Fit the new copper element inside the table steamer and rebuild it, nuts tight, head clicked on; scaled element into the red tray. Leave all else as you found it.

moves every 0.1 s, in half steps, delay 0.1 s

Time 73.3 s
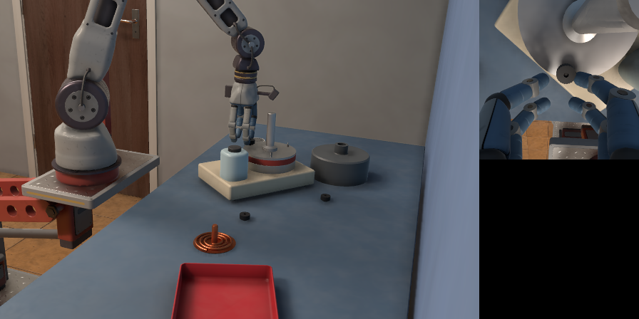C519 R511608603500600500474500403029t518480646i518526648m482520646r482480647e441482592

R498502488i500494499
hold
Ri500499500
Ri500501500
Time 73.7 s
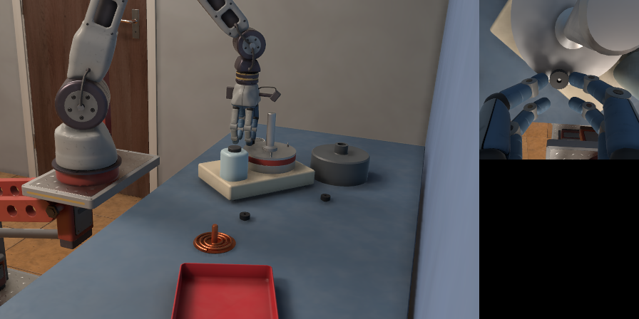C519 R511608601500600500475500403024t518480646i518520647m482520646r482480647e441482591

Rt500500501i500498500r500502500
Rt500504501i500495500m500496501r500505500
R500500500500498500500
R500500500500496500500t500506500i500500499m500496500r500505500
R500500500500492500500t500502499i500497499m500498499r500501500
R499500496500476500500t500510496i500485494m500488495r500512495
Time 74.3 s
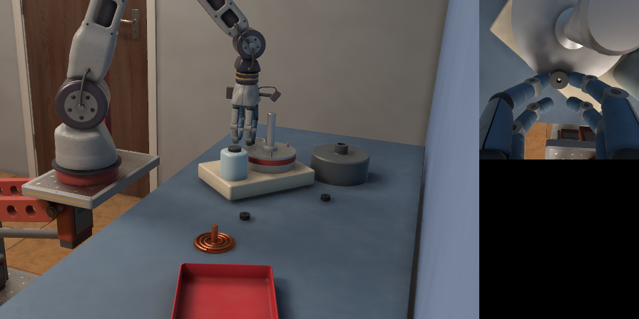C519 R511608601500600500476500403020t518482647i518519647m482517647r482485647e441482591

R499500493500454500500t500517492i500472488m500477489r500522489
R500500490500430500500t500523489i500465482m500472485r500528484
R500500487501414502500i500467483m500480489r500520489
R503498487501418502500t500523489i500466483m500480489r500520489
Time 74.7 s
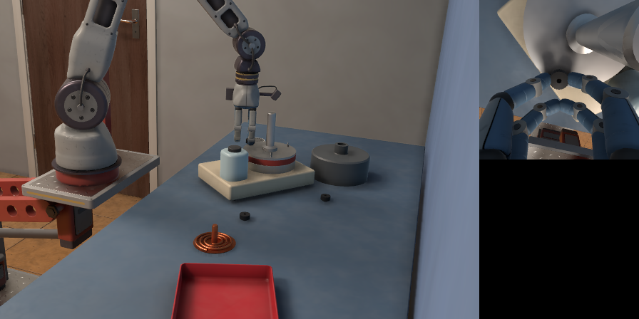C519 R511608600500600500505500400017t518484646i518517646m482506642r482495642e441482591

R504498489500434500500
R503496495502462499500
R500494497500484500500
R500494500
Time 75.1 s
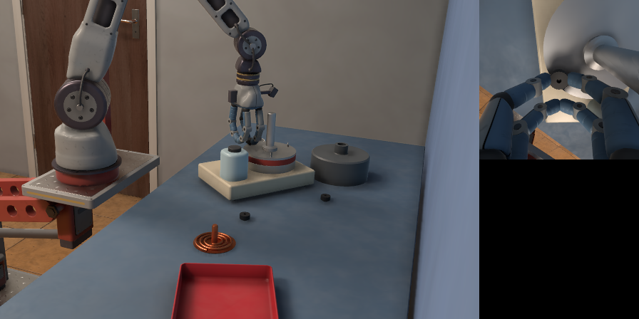C519 R511608598500600500549500413017t518484647i518517646m482506642r482495642e441482590

R500496500500500500500
hold
R500500500
Rt500522490i500469485m500482491r500517491
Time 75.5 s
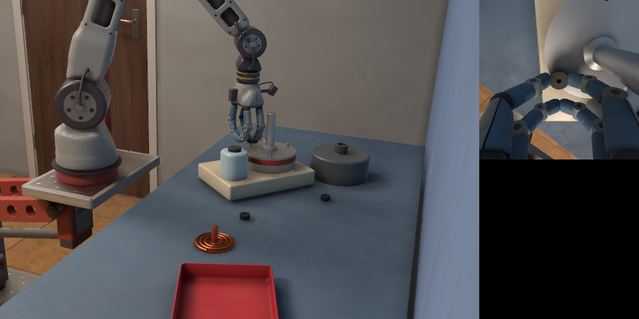C519 R511607597500600500551500414017t518484647i518517646m482506642r482495642e441482590

R500492500t500519492i500472488m500485493r500514493
R500482503t500517492i500475489m500488494r500512494
R496470511500504500500t500516493i500476490m500489495r500510495
R492472528500510500500t500515494i500478491m500491496r500509496
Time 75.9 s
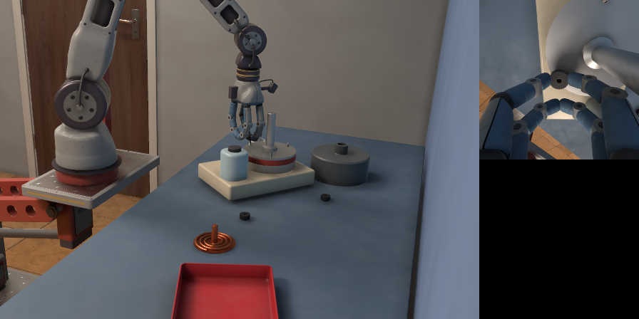C519 R511605598500600500550500414017t518484646i518517647m482506643r482495643e440481590

R482494554500518500500t500514494i500479491m500492496r500508496
R474522576500524500500
R470538589500530500500t500513495i500480492m500493497r500507497
R471542591500530500500
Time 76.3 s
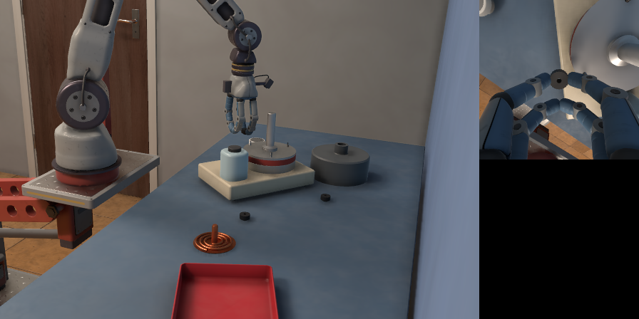C519 R507605610500600500538500408018t518484647i518517647m482506643r482495643e437481592

R472550585500530500500
R474560578500526500500i500481492
R480572563500522500500m500493497
R486580545501516502500
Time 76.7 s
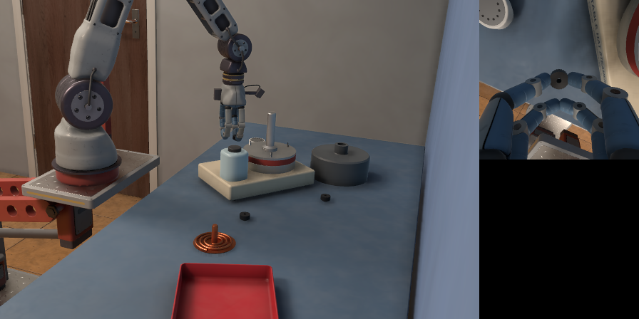C519 R502616627500600499519499402018t518484647i518517647m482506643r482495643e442483601

R492572525
R496554511502502499500
R500536503
R500522500
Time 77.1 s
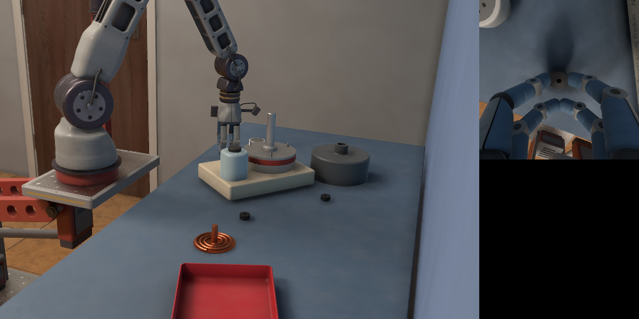C519 R500629632500600500514500401018t518484647i518517647m482506643r482495643e452488608

R499510498
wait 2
Rt500507498i500490497m500497499r500503499
Rt500501500i500499500m500499500r500501500
Rt500499500i500501500m500501500r500499500
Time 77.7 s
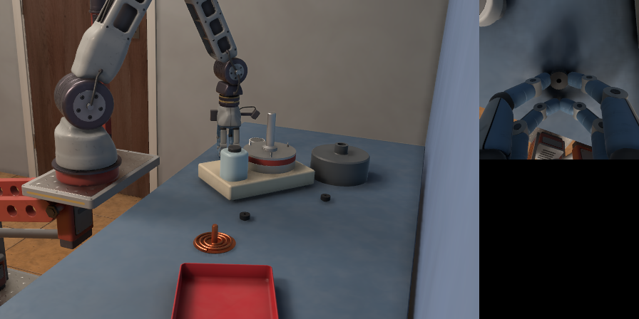C519 R500631632500600500514500401019t518483647i518518647m482507644r482494644e454489609

hold
Rt500499499i500500499m500501499r500499499
Ri500501500m500501500r500499500
Rt500495500i500505500m500505501r500495501
Rt500493500i500507500m500512502r500487502
Rt500495500i500505500m500513502r500486502
Rt500499500i500501500m500510502r500489502
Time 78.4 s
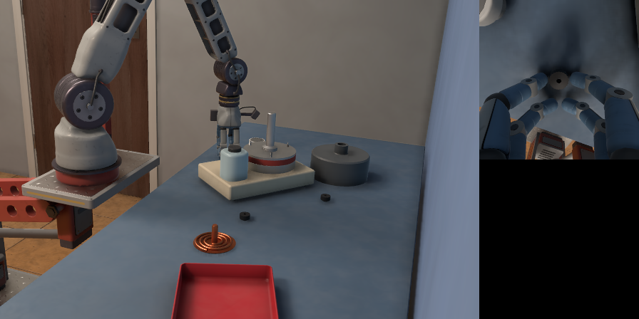C519 R500631632500600500514500401030t518477647i518523647m482513644r482488644e454489609

Rm500506501
Rm500503501r500497501
R500494500
R500480500
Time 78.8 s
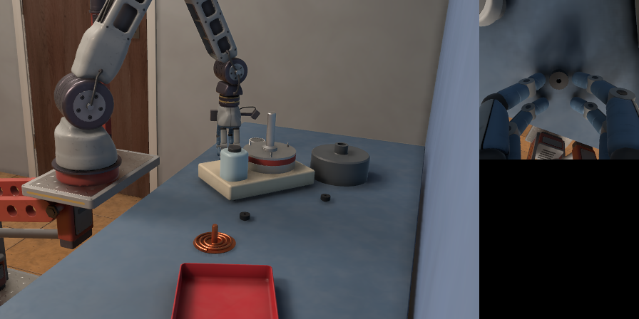C519 R500631632500600500514500401032t518476647i518524647m482523646r482477646e454489609

R501456494500504500500m500501500r500499500
R500432482500508500500
R500422459500516500500
R500432430500528500500
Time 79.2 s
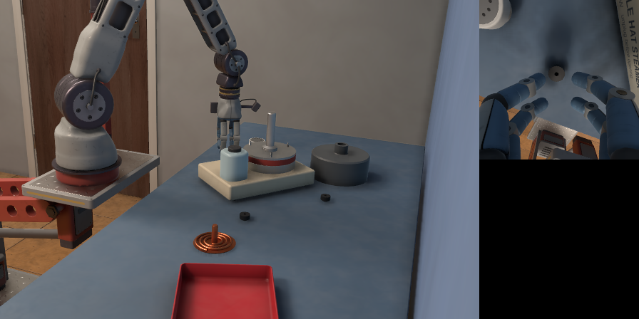C519 R500623630500600500512500401032t518476647i518524647m482524646r482476646e447486605

R508444408500536500500
R519448404500540500500
R537448410498544501500
R555450419498544501500
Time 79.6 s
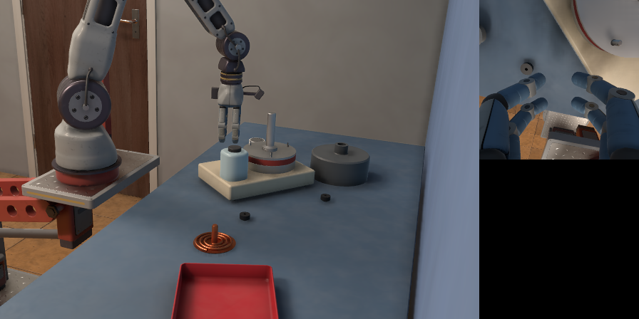C519 R502610614500600501489501401032t518476647i518524647m482524646r482476646e437481595

R572452430498542501500
R584452442498540501500
R580470455497534500500
R560502469499524498500
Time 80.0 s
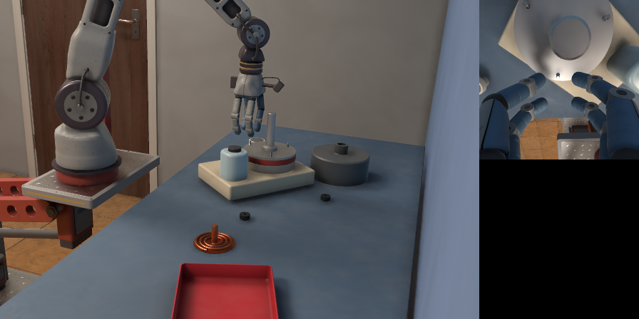C519 R515600599499600501459500409032t518476647i518524647m482524646r482476646e440481590

R536526484499514498500
R516532494
R503522500
R498510501
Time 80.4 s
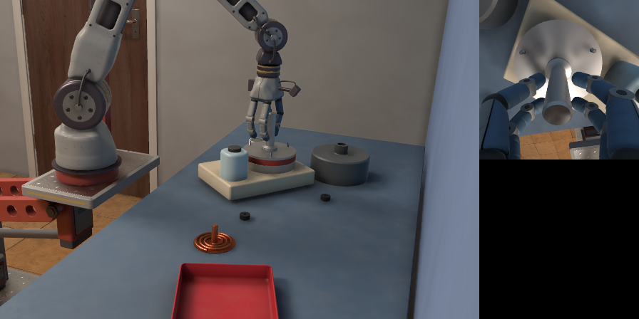C519 R524603594500600500449500414032t518476647i518524647m482524646r482476646e448484589

hold
hold
Rt500504500i500496500m500497500r500503500
Rt500507500i500492500m500493500r500507500
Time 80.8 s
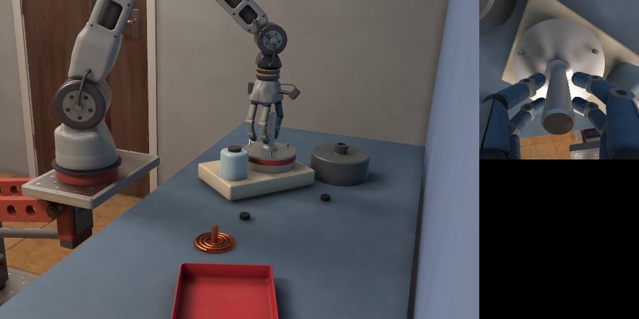C519 R524604594500600500449500414032t518476647i518524647m482524646r482476646e448484589

Rt500510500i500490500m500490500r500510500
Rt500505500i500494500m500490500r500510500
Rt500500499i500499499m500495500r500505500
Rt500503499i500496499m500499500r500501500
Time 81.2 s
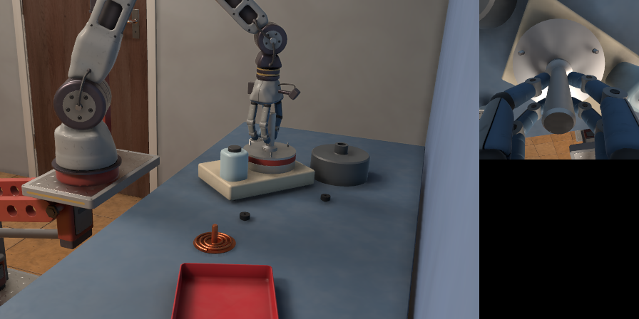C519 R524604594500600500449500414019t518483647i518518648m482514647r482486647e448484589

Rt500512496i500484494m500489495r500511495
Rt500520492i500473488m500478489r500522489
Rt500525488i500466482m500472484r500528484
Rm500479487r500521487
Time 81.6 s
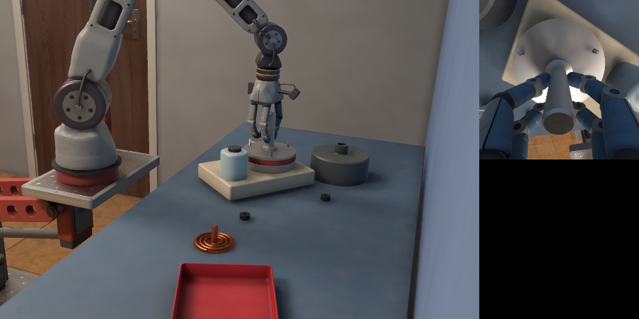C519 R524604594500600500449500414016t519484647i518516647m482505643r482495643e448484589

R500494500i500466481m500479487r500521487
R500486500m500479488r500521488
R500476500
R500468500
R505458506
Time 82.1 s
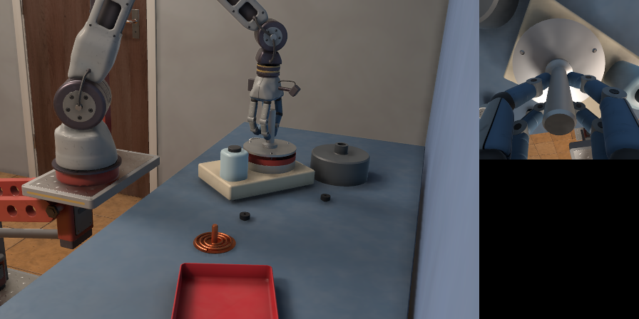C519 R523601594500600500449500414016t519485647i518516647m482505643r482495643e447484589

R511448517
R520456540
R533476569
R546500591
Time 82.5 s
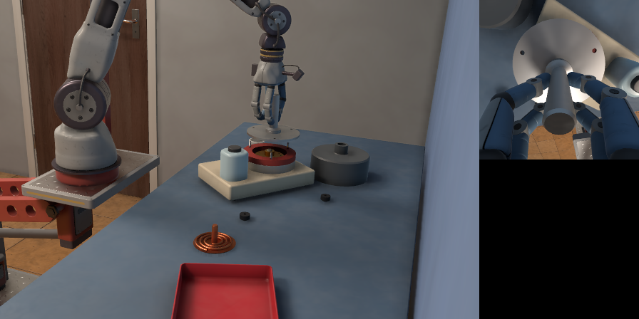C519 R526592600500600500449500414016t519485647i518516647m482505643r482495643e444483590

R551510597
R551514597
R550514599
R550518599
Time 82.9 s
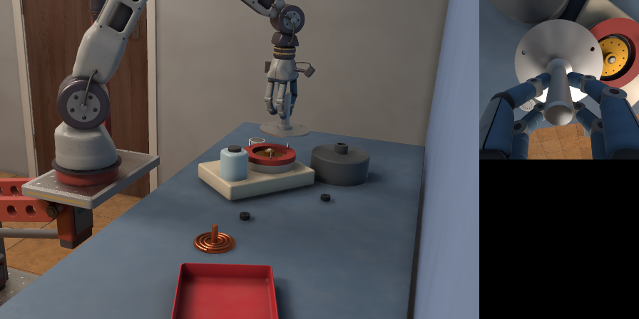C519 R537594620500600500449500414016t519485647i518516647m482505643r482495643e454487598

R550522596
R547538588
R541558578
R530580558
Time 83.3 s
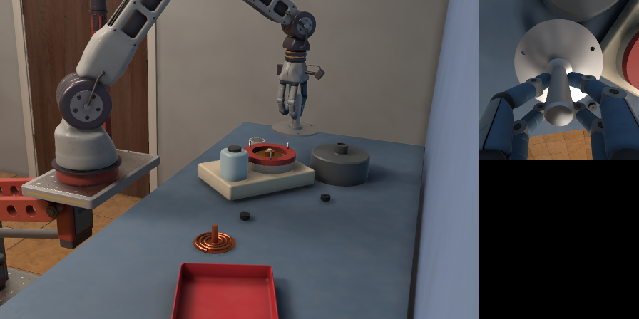C519 R547600639500600500449500414016t519485647i518516647m482505643r482495643e465496608

R518594537
R508590519
R504574507
R501550502
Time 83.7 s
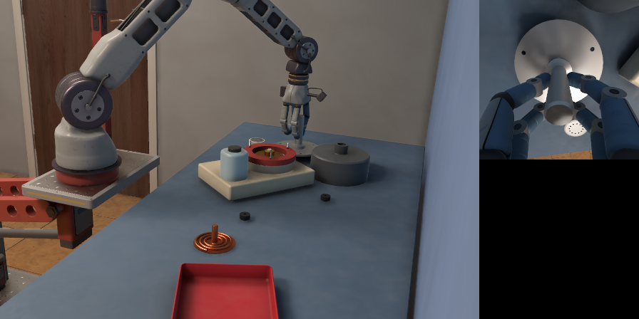C519 R550619646500600500449500414016t519485647i518516647m482505643r482495643e475505615

R499532498
R499514498
R499512498
hold
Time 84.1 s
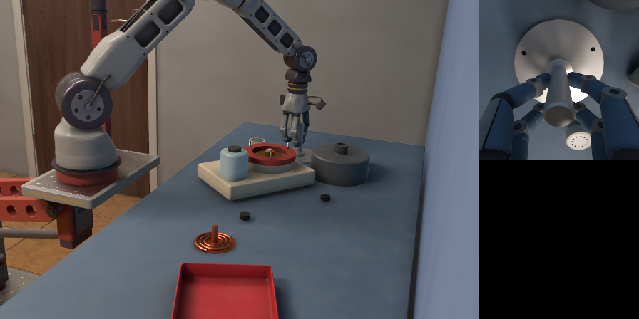C519 R550623646501600500449500414015t519485646i518516646m482505643r482495643e478508616

hold
R497512497t500512495i500482493m500489494r500511494
Rt500501500i500499500m500499500r500501500
Rt500499500i500500501m500501500r500499500
Ri500501500
Rt500500499m500500499r500500499
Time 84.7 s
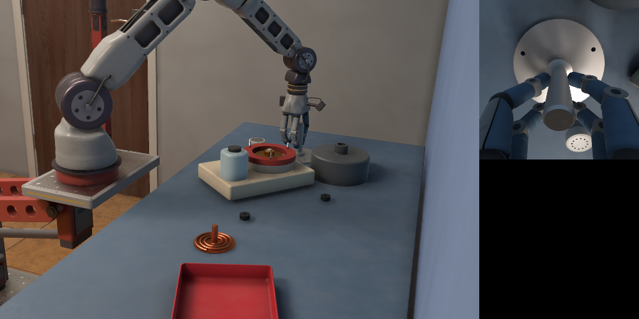C519 R550624646501600500449500414019t519483647i518518647m482507643r482493643e478508616

Rt500499500m500501500r500499500
Rt500496499i500504499m500505500r500495500
Rt500491500i500508500m500513502r500487502
Rm500514503r500486503
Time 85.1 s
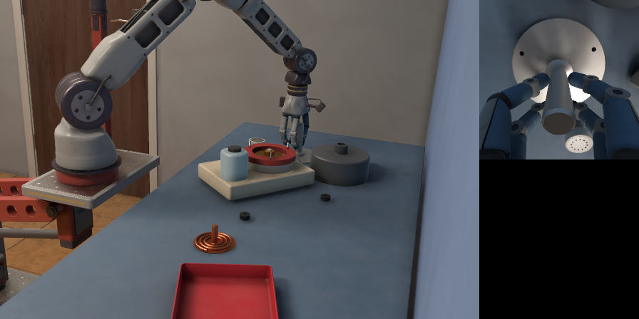C519 R550625646500600500449500414024t519480646i518520646m482510643r482490643e478508616

Rt500497500i500503500m500511502r500489502
Rt500501500m500506501r500493501
Rm500503501r500496501
R500494500m500502501
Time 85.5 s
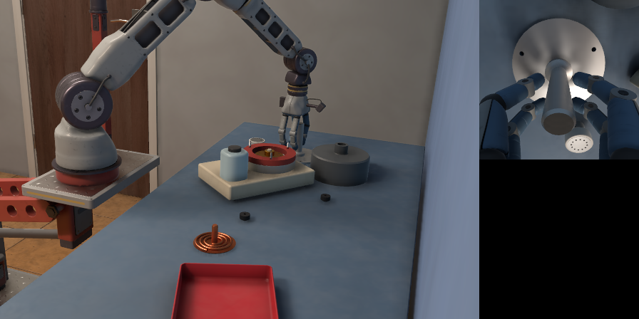C519 R550625645500600500449500414034t519475646i518525646m482523646r482477646e478508616

R500482500
R500462500
R500442500
R500426500
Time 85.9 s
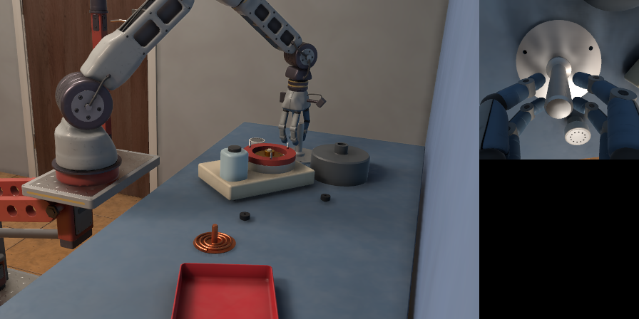C519 R550620645500600500449500414033t519476646i518525646m482524647r482476647e477507615

R500422500
R496422493501500502500
R488430476502500506500
R477446449505500509500
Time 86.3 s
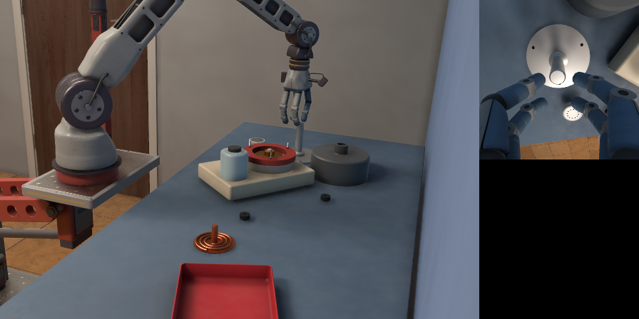C519 R550604644500600501449500414033t519476646i518525646m482524647r482476647e471501613

R465472425507500512500
R456492409508500516500
R453500404510500518500
R453502404508500516500
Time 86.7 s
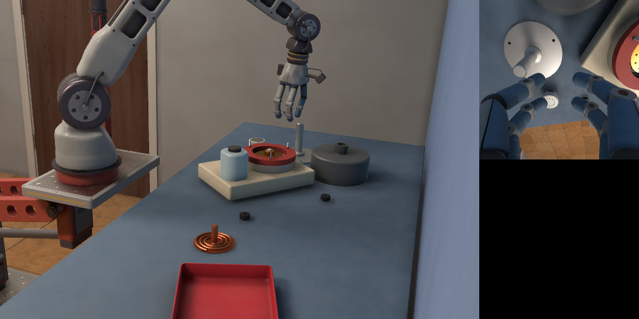C519 R542599629491599506449500414033t519476646i518525646m482524647r482476647e466496604

R453500404508500516500
R454500403508500516500
R454500403510500518500
R456504409508500516500
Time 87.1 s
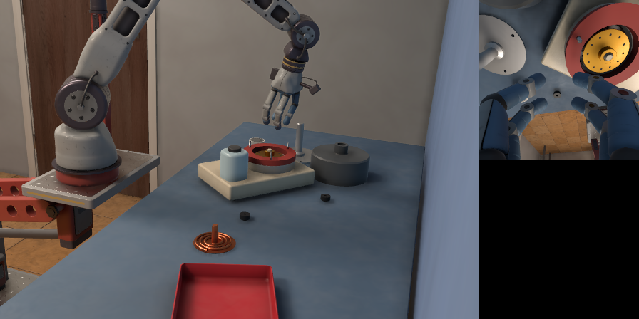C519 R532598610480597513449500414033t519476646i518525646m482524647r482476647e463492594

R461512418507500515500
R469518437506500511500
R485526466
R494522489
